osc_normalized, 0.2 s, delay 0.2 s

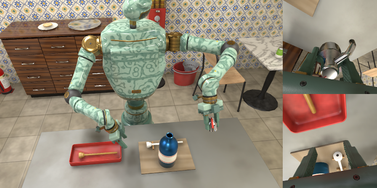R 470 -89 82, 0 42 -91, -100 1 0, 56. L 530 339 223, 46 10 -88, -31 95 -5, 45. Base. Camera 1180 -52 991, -77 6 -64, 9 100 -1

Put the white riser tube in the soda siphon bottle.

[-0.010, 0.207, -0.002, 0.011, -0.003, 0.000, -0.01, 0.000, 0.000, 0.000, 0.000, 0.000, 0.000, 0.36, 0.000, 0.000, 0.000]
